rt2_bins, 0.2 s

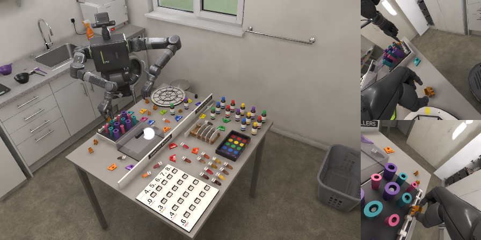R 624 -93 107, -2 1 -100, 64 -77 -2, 3, tips 15 35 123, 15 61 125, 7 45 63, -10 43 56, -22 42 51. L 387 214 58, 0 0 -100, -53 85 0, 20, tips 15 -23 124, 15 -71 126, 6 -44 74, -10 -40 66, -22 -39 60. Base. Camera 2249 81 1313, -76 16 -63, 25 97 -6

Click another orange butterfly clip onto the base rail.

0 128 129 128 128 128 128 255 128 124 130 128 132 130 128 128 128 128 128 128 128 128 128 128 128 128 128 128 128 203 128 128 128 128 128 128 128 128 128 128 128 128 128 128 128 128 128 128
